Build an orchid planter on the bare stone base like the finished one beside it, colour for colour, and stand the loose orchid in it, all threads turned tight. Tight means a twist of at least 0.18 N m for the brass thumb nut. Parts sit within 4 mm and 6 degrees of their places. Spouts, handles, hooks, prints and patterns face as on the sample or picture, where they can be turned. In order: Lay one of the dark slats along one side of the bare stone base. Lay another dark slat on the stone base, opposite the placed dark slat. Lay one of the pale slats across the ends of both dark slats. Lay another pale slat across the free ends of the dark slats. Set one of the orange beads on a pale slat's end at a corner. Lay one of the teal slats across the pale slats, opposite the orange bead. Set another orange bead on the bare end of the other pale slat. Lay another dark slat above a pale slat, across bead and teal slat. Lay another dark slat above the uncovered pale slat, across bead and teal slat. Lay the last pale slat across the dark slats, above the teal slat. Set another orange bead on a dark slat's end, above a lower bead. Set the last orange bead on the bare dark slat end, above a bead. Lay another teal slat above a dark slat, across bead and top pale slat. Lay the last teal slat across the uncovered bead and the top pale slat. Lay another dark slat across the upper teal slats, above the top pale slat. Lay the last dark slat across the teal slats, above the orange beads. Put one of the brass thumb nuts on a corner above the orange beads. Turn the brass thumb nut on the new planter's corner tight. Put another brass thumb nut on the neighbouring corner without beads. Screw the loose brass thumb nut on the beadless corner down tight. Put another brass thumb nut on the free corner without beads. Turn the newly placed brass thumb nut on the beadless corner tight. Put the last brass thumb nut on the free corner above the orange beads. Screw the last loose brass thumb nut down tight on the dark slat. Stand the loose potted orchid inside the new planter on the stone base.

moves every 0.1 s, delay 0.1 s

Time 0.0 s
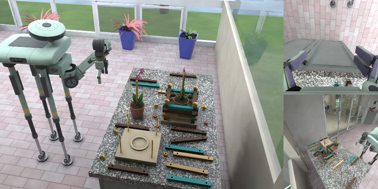C536 R431729605500600499512501599120e425712684

hold
R500498500
R500494500e500494500
R500489500e500488500
R500483500e500483500
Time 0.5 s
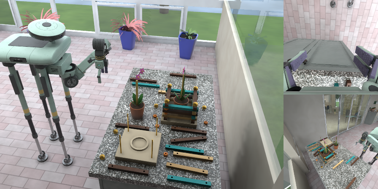C536 R431728605500600499512501599120e425711684

R500479500e500480499
R500474500e499477498
R500476500e499478499
R500480500e500480500
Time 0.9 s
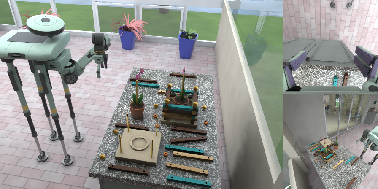C536 R431717605500600499512501599120e425702684

R500480500e500480500
R500481500e500481500
R500482500e500481500
R500481500e500480500
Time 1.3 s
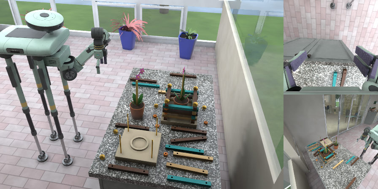C536 R431710605500600499512501599120e425694683

R500481500e501481500
R500480500e501480500
R500478500e500478500
R500478500e500478500
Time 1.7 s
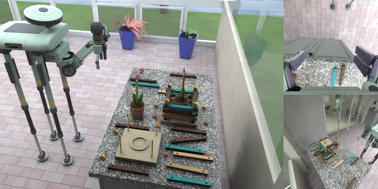C536 R431700605500600499512501599120e425685683

R500480500e500479500
R500480500e500479500
R500479500e500479500
R500479500e500479500
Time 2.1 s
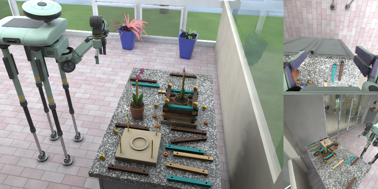C536 R431691605500600499512501599120e425676684

R500480500e500479500
R500483500e501481501
R500488500e501484502
R500494500e501491502
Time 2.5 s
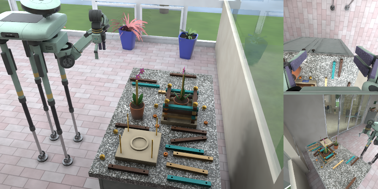C536 R431683605500600499512501599120e425667684

hold
hold
hold
hold
R500500501500499500460
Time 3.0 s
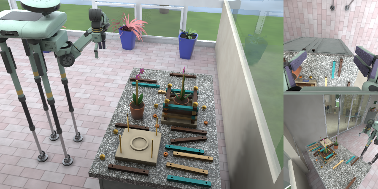C536 R431682605500600499512501599120e425665684

R503502507500496500460
R506504515501491500460
R509507525501485500460
R512510534500479500460
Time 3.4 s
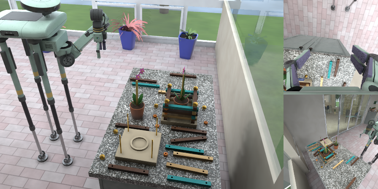C536 R433683609500600500503500600103e424665687

R515512541500475500460
R518513546500472500460e478506539
R519514548500471500460e475506537
R518514549501470500463e475507534
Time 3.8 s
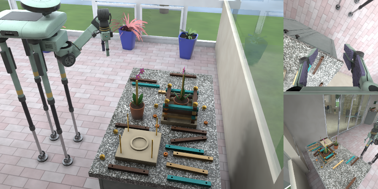C536 R439688625500600500470500595071e418668703

R518514549501470500500e475507531
R518514548500471500500e475506528
R518514549500470500500e474506526
R518514548500470500500e476505522
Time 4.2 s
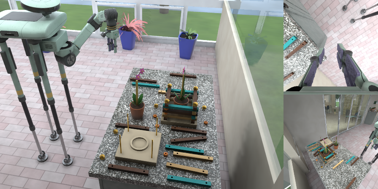C536 R449695648500600500428500569034e408671717

R518514548501471500500e477504518
R518514548501471500500
R518514549501470500500
R518514548500470500500e486509513
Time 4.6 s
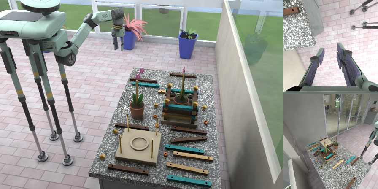C536 R456701666500600500407500537034e398674726

R519515548500470499500e489510512
R518515547501471499500e490507509
R518514547501471500500e493506507
R518514547501471500500e497511507
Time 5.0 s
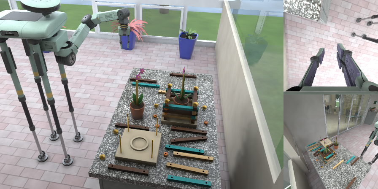C536 R465707687500600500400500492034e393677731

R519515549501470499500
R518514548501471499500
R518514548500470500500
R518514547500471500500
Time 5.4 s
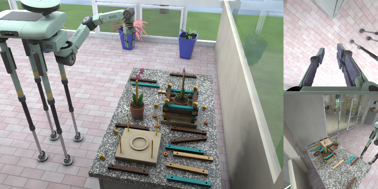C536 R473713708500600500414500450034e392681733

R519514548501471499500
R519514547501471499500
R519514548501470499500
R519514545501472500500
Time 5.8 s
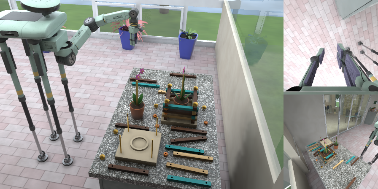C536 R483720731499600499448499415034e396684733

R517513541501475500500
R514511534501479499500e517503492
R510506523501485499500
R507503514501490499500
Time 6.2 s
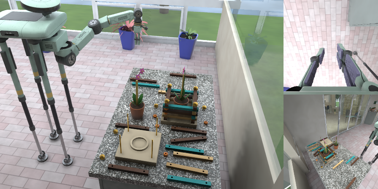C536 R489725746499600499478499402034e404687730

R505502506
hold
R501499500
hold
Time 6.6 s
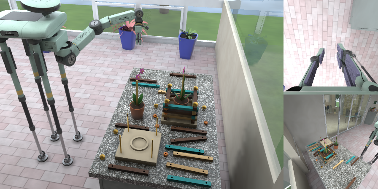C536 R491726750500600500487500401034e406687728

hold
hold
B502498500
B506494499
B511489499
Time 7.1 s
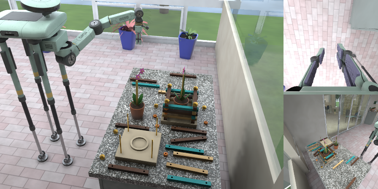C536 R491726750500600500487500401034e406687728

B516484499
B520480498
B523477498
B527473498
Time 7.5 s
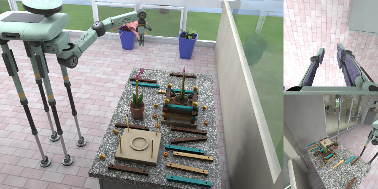C536 R497726742500600500487500401034e412687720

B531469497
B534466497
B537463497
B540460497
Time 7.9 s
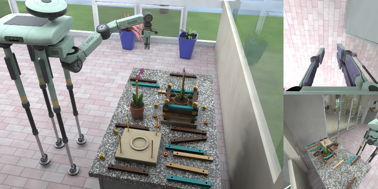C536 R511726724500600500486500401034e424687705

B541459496
B543457496
B543457496
B543456496
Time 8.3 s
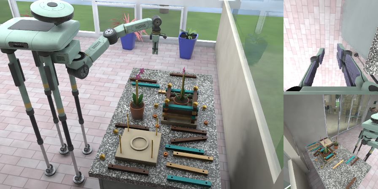C536 R527726701500600500485500401034e440687684

B544456496
B544456496
B543458496
B542458497
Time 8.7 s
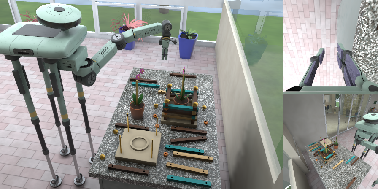C536 R544726677500600500483500401034e456687661

B540460497
B538462497
B536464496
B533467497
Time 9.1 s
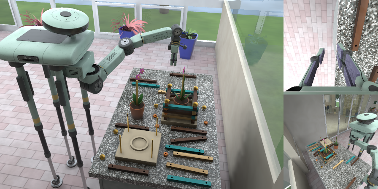C536 R559726656500600500482500402034e471687640

B529471497
B524476498
B521479498
B517483499
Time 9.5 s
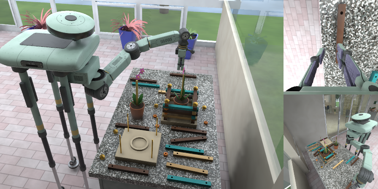C536 R568726642500600500482500402034e482687625

B513487499
B508491499
B504496499
hold
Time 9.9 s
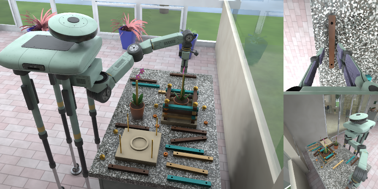C536 R573726634500600500481500402034e487687617

hold
hold
hold
R499509499
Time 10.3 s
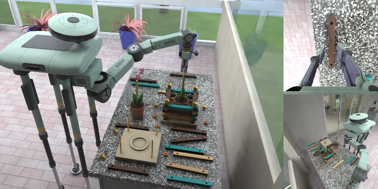C536 R573726634500600500481500402034e487687617

R498519498
R498522498
R499519499500499500500
R500515499
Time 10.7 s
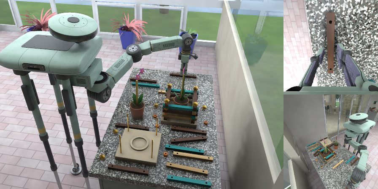C536 R573732634500600500481500402034e485689620

R500510500
R500505500
hold
hold
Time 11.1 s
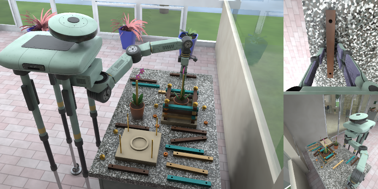C536 R573737634500600500482500402034e485691621

hold
R500500500500500500465
hold
hold
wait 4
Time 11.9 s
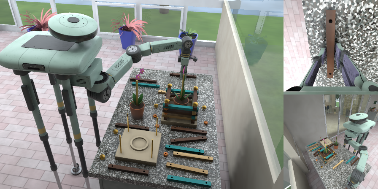C536 R573737634500600500482500402026e485692621

hold
hold
hold
hold
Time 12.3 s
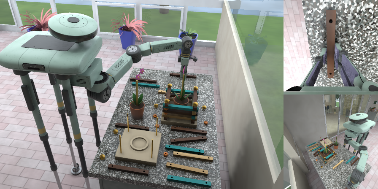C536 R573737634500600500482500402019e485692621

hold
R500495500
R500488500
R498481499500501500500
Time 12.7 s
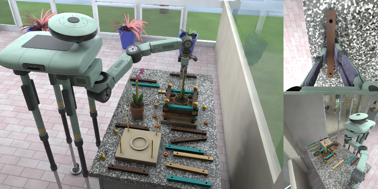C536 R573736634500600500482500402019e485691621

R496477497500502500500
R490478493500504500500
R482483488500508500500
R474489482500512500500
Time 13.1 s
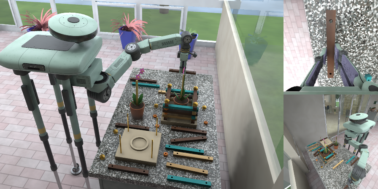C536 R570727631500600500478500403019e483687620

R467494477500515501500
R466499476499515501500
R468501478499514501500
R475502483499511501500
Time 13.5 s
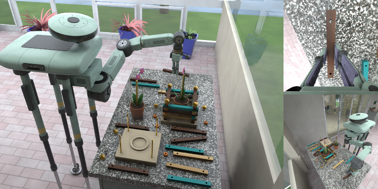C536 R558725624501600501460501408019e469683627

R482502488499508501500
R490501493499505500500
R496500498
hold
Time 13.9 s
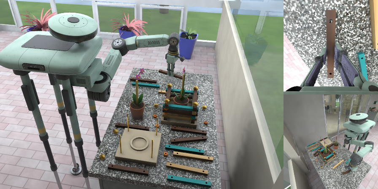C536 R549725618501600500448500414019e461683630

hold
hold
Re503508503
Re506516505
Re507518505
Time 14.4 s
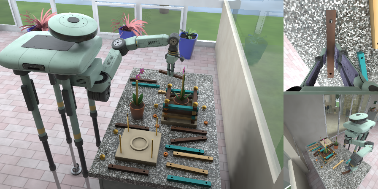C536 R549725618500600500448500414019e462684630

hold
hold
hold
B498498500
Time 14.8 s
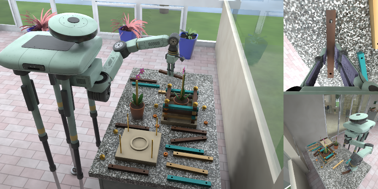C536 R549725618500600500448500414019e463689632

B494493500
B488487500
R499499499 B481480500
B475473500
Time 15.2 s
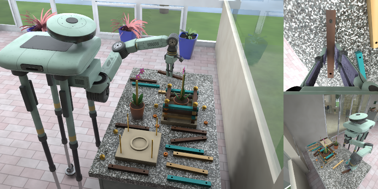C536 R546726616500600500449500414019e460689629

B471468501
B468465501
B466462500
R500500500 B464460500
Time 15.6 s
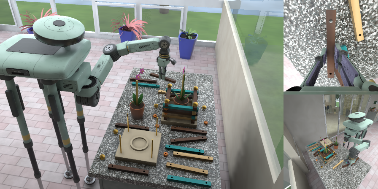C536 R532725606500600500449500414019e446689619

B463459500
B464460501
B466463501
B469466500
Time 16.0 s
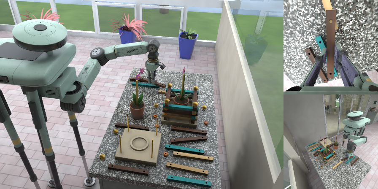C536 R513725591500600500449500414019e427689604

B473470500
B478475500
B483481500
B490489500
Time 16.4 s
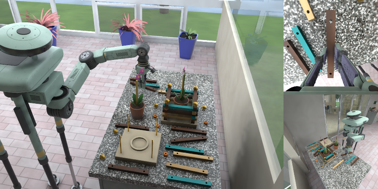C536 R499725580501600500449500414019e413689593

B495495500
hold
hold
hold
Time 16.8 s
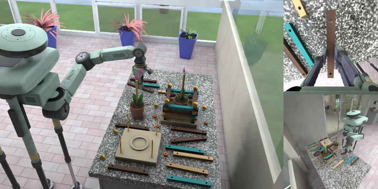C536 R496725578500600500449500414019e410689591

hold
R495499498500503500500
R490497495500506500500
R484495491500509500500
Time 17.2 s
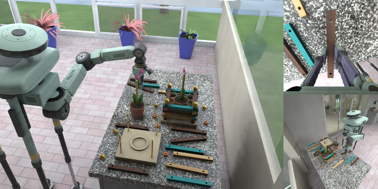C536 R496725578500600500448500414019e409689591

R479494489500512500500
R474493486500515500500
R471492484499517501500
R470491483499518501500e477497503
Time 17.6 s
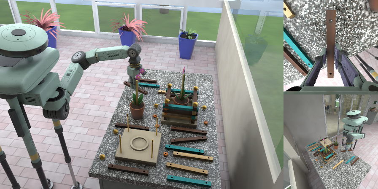C536 R486723573501600500433501425019e402689593

R470491482499518501500e475487499
R470490480500518501500e476488498
R472490477500518501500e482496500
R476491474499517501500e489499500
